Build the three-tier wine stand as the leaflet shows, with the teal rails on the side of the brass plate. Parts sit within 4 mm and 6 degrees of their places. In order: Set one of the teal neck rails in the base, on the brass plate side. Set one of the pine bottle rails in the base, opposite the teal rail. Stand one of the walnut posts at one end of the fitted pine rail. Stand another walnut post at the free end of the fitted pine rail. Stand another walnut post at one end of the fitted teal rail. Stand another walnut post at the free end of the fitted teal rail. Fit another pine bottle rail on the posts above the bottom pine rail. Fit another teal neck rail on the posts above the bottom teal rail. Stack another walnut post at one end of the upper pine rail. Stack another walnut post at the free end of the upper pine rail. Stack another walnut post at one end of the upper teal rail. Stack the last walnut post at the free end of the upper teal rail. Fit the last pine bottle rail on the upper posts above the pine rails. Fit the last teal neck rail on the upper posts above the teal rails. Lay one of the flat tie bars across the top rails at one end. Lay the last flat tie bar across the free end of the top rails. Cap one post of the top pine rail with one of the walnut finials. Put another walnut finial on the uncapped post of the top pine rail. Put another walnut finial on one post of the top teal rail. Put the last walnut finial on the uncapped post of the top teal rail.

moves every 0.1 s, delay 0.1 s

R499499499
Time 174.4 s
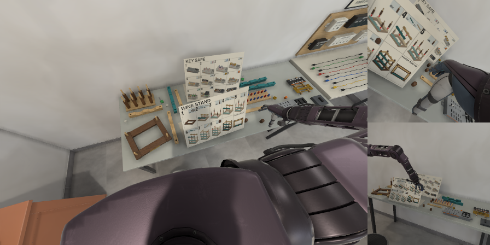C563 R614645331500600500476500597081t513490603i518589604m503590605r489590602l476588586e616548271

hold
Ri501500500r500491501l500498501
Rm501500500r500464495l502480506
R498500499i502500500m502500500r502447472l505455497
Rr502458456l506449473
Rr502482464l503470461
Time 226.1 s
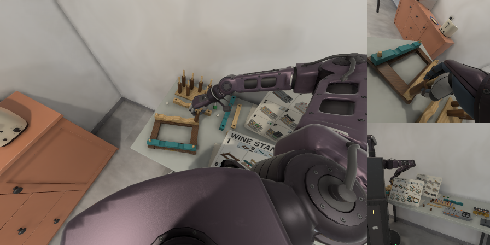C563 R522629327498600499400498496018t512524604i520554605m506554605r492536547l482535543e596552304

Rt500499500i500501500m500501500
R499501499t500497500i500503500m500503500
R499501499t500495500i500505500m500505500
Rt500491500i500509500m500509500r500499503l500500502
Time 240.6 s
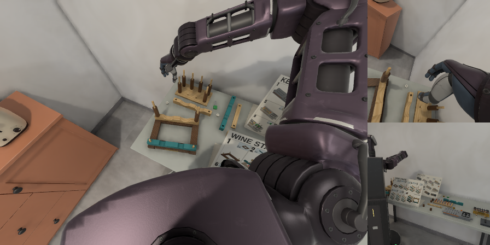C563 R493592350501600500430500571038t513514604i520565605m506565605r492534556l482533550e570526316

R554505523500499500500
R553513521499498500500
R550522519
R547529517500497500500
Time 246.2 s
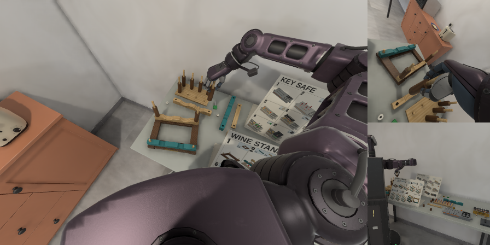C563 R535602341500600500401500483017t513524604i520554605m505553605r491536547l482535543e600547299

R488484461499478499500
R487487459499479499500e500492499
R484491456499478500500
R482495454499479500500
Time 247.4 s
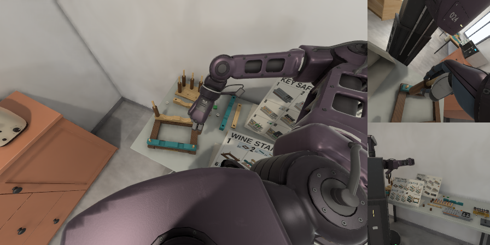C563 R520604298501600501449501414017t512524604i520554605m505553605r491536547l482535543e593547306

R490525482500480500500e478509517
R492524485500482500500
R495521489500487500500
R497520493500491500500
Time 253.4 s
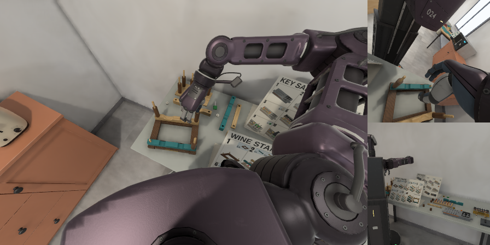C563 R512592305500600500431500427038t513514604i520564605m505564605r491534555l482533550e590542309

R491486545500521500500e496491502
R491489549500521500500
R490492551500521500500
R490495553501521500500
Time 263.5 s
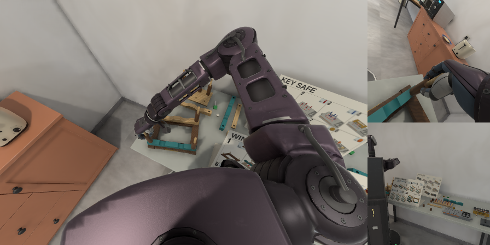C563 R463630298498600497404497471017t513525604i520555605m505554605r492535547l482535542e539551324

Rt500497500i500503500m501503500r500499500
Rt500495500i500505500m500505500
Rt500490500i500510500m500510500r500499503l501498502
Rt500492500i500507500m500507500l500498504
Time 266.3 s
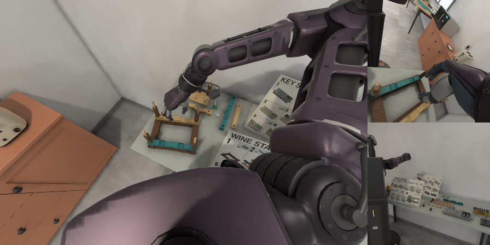C563 R501598307503600500411503455037t513515604i520565605m505565605r492533556l482533550e582534312

R554522520501489496500e529517480
R549521519501490497500
R542519518500491497500
R533515514500493498500
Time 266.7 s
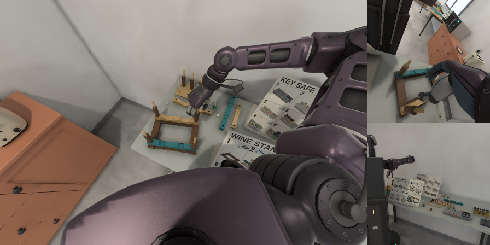C563 R522605314506600502418506443037t513515604i520565605m505565605r492533556l482533550e594540305

R523512510500495498500
R513507505
hold
hold
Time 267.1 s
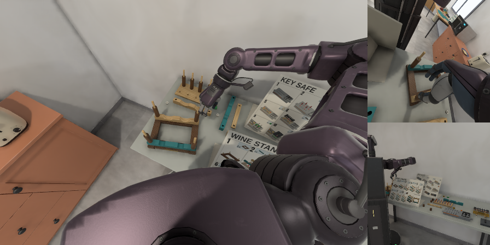C563 R532609319508600502422507438037t513515604i520565605m505565605r492533556l482533550e597543302

hold
B499499500
B495493501
B486482501
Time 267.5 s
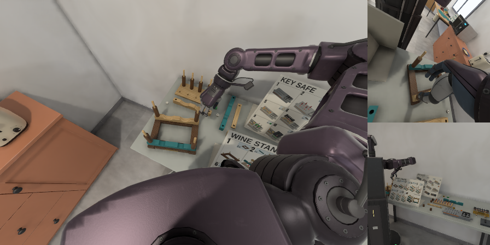C563 R532609319508600502422508438037t513515604i520565605m505565605r492533556l482533550e598543302

B476470501
B468461502
B464456502
B463455502
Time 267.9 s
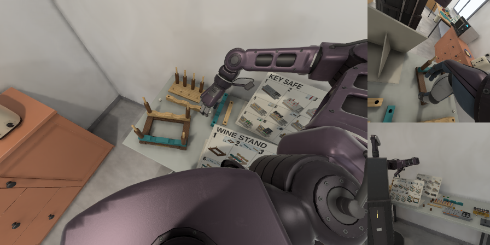C563 R533609319508600502422508438037t513515604i520565605m505565605r492533556l482533550e596543302

B466459502
B473467502
B482478501
B492490500
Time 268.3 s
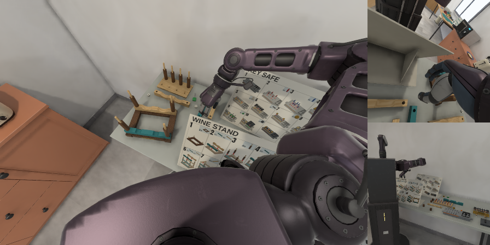C563 R531609319508600502422508438037t513515604i520565605m505565605r492533556l482533550e595544303

R496500502
hold
hold
hold
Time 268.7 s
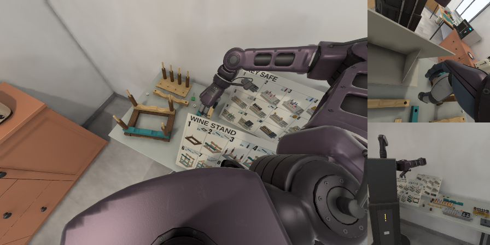C563 R532609319509600502422508438037t513515604i520565605m505565605r492533556l482533550e598543302

hold
hold
hold
R505506498500497500500
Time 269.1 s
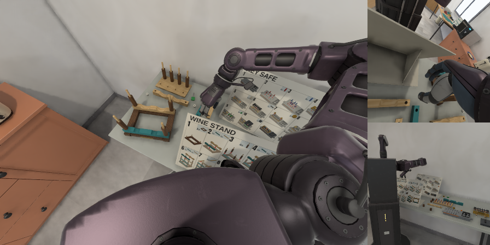C563 R532609319508600502422508438037t513515604i520565605m505565605r492533556l482533550e597543302

R513513497500494500500
R522523496501490500500
R528529495501487499500
R532534494502484499500
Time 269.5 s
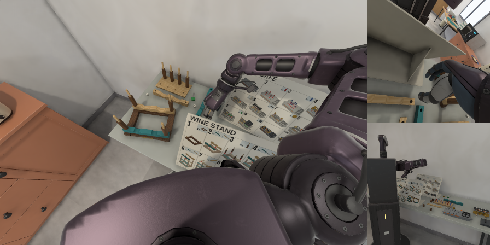C563 R538616318508600503428508431037t513515604i520565605m505565605r492533556l482533550e599546301

R534537495502483499500
R533540495502482500500
R530541496502482500500e500510500
R525540497502484500500
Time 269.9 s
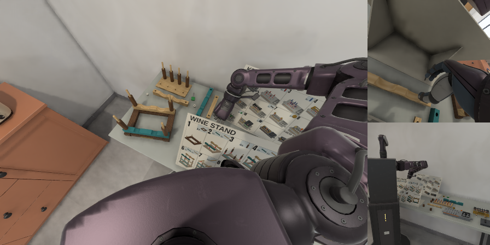C563 R551630317507600507446510417037t513515604i520565605m505565605r492533556l482533550e601551298

R518535498502487500500
R511529498502491499500
R505521499
R501513499e498511500
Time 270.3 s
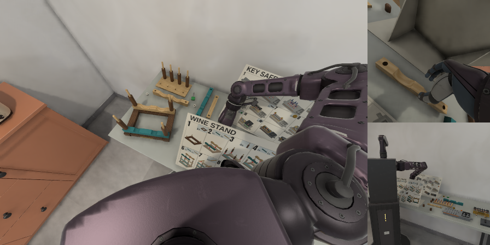C563 R558643316505599510460512409037t513515604i520565605m505565605r492533556l482533550e600555300

R499507500500500500500
R499503499
hold
hold
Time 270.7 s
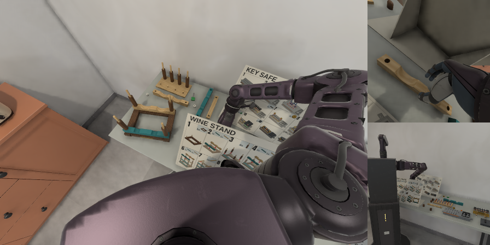C563 R558647316505599510460512409037t513515604i520565605m505565605r492533556l482533550e599559300

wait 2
R499503500
R499507500
R499516500501500500500
R499522500t500501500i500499500
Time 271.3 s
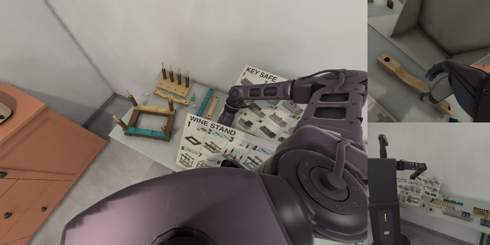C563 R558648317505599510460512409037t513515604i520565605m505565605r492533556l482533550e598559300

R499520499t500506500i500497500m500498500r500500499
R499513499t500503500m500497500r499500500
R499508499t500504500m500498500
R499506500t500503500i500495500m500496500
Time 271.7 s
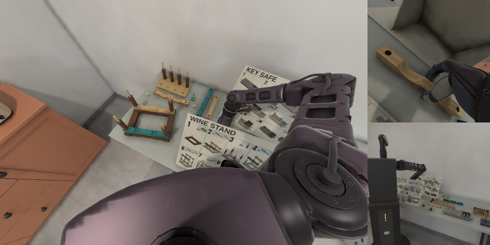C563 R558655316505599511460512409031t513518604i520562605m505562605r492533555l482533550e596563301

R499504500t499504500i500495500m500496500
Rt499504500i500495500m500496501
R499501499t500504500i500495500m500496500
Rt500504500i500499500m500495500
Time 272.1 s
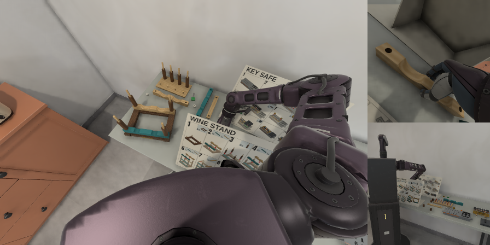C563 R558657317505599511460512409023t512522604i520557606m505558605r491533555l482533550e595564302

Rt500499500m500495500
Rt500504499i499497499m500499499
Rt501511497i499493498m500497498r500501498l501500498
Rt502518495i499491498m500494498r500500497
Rt502517495m500494498
Ri499491498m499493498r500500498l501500498
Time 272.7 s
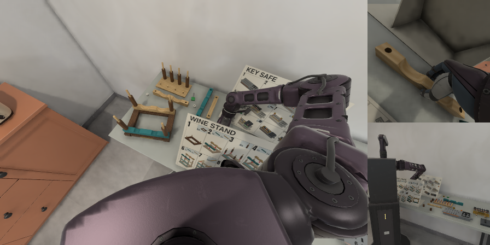C563 R557657317505599511460512409020t513523604i520555605m506556605r491534554l482533549e595564302

Rr500500498
Rr500500498l500500498
Rr500500498l500500498
R500496499
R500490499r500501498l500501498
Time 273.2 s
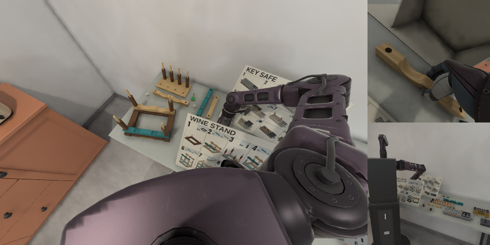C563 R557657317505599511460512409019t513523604i520555606m505556605r491533551l482533546e595564302

R498479501500502500500
R494469504500506500500
R490461508500512500500t501516495m500493497r500501498l500501499
R486457511500517500500e508482495
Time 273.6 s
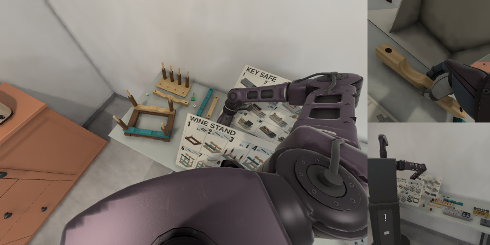C563 R557650317506599511457512410019t513524604i520555606m505556605r492534549l482534544e598561300

R483456513499520499500e506480497
R482457514499521499500
R482458514499521499500
R482459514499521499500
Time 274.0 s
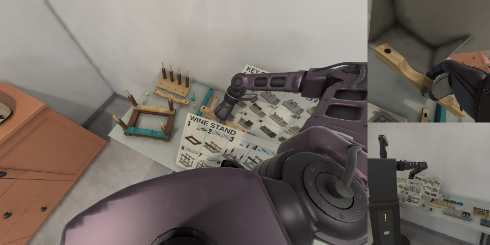C563 R551633322509599509437513424019t512524604i520555606m505556605r492535547l482535543e600553299

R481460513500521499500
R480461513500521499500
R479462514500521499500
R478463514500521499500e496485504
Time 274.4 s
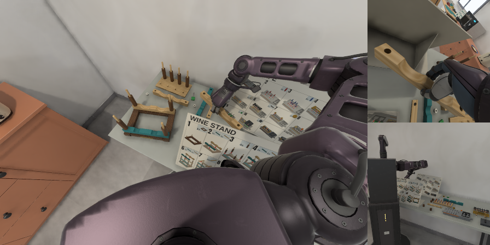C563 R545618327513599505418513444019t512524604i520555606m505556605r492535547l482535543e601549298

R477463514500522499500e495484505
R477464514500521499500e493483506
R476466513500521499500
R475468513500521499500
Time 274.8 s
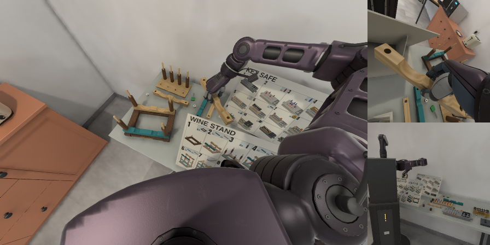C563 R537605333515599501406515469019t512524604i520555606m505556605r492535547l482535543e599544300

R474469513500521499500
R473471513500521498500
R471472513501521499500
R470474513501521499500
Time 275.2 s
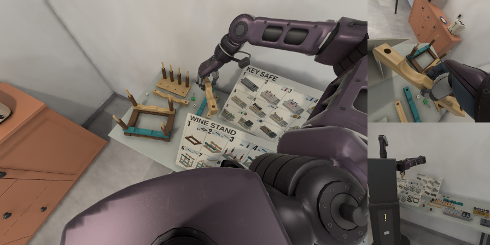C563 R527592338517599497401516496019t512524604i520555606m505556605r492535547l482535543e595537303

R469477513501522499500
R468479513501522499500e476478512
R466481512501521499500
R465484511501521499500
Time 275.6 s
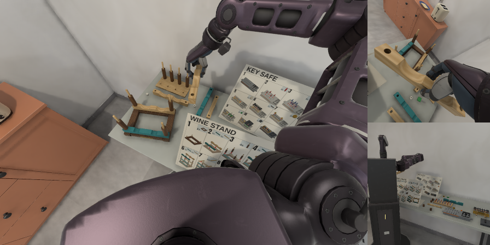C563 R516583343517598493405518524019t512524604i520555606m505556605r492535547l482535543e587530308

R472489508501517499500
R484494504
hold
Rt503516495i498490497r500501499
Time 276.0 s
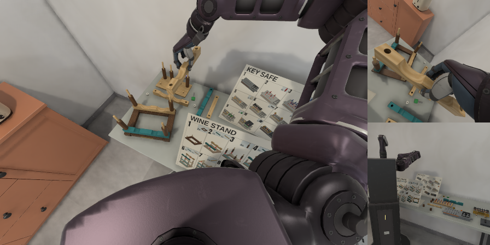C563 R506579346516598490412519544019t512524604i520555606m505556605r492535547l482535543e578523311

hold
hold
hold
R486496503501508500500
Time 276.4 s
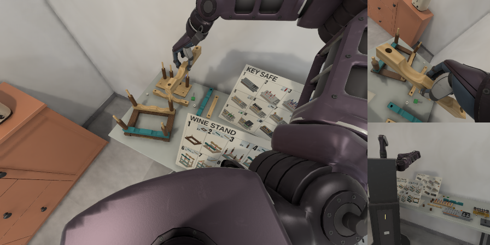C563 R505579346516598490412519544019t513524604i520555606m505556605r492536547l482535543e578524311

R474494507501516499500
R464494509501521499500e464481509
R463496508501522499500
R464499507502522500500
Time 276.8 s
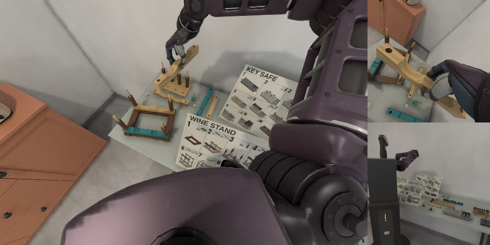C563 R498578349515598488421519558019t513524604i520555606m505556605r492536547l482535543e570520314

R466503505502521500500
R467506504502521500500
R469509503502521500500
R471512502502521500500t501515496e461494501
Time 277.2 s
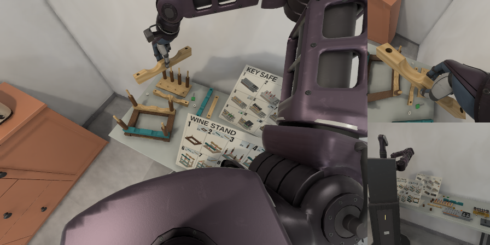C563 R485579351512598486441518578019t513524604i520555606m505556605r492536547l482535543e555516316

R472515500502521500500
R474517498503521501500
R476520497503521501500e469515506
R478522496502521501500e475525509
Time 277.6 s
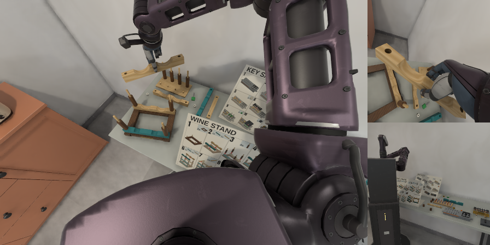C563 R474584352508599485465516592019t512523604i519555606m505556605r492536547l482535543e540514316

R480525495501522501500e474527508
R481527494502521501500
R482528492502521501500
R485527492502519501500
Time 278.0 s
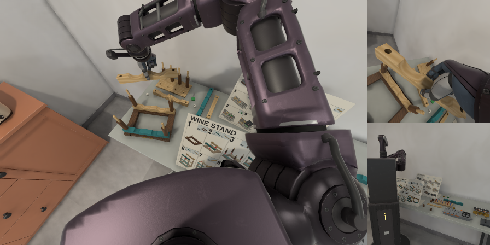C563 R466594351502599486492514599019t512523604i519555606m505556605r492536547l482535543e530523319

R489526493501516501500
R493524495501511501500
R497520496501506500500
R499513497
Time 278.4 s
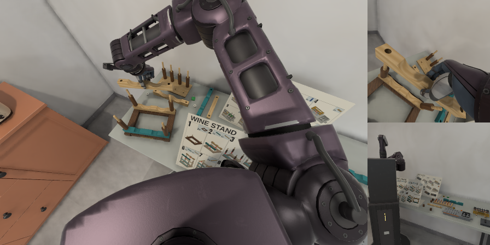C563 R462604348498599487513513598019t512523604i519555606m505556605r492536547l482535543e521530319

R499508498
hold
hold
hold
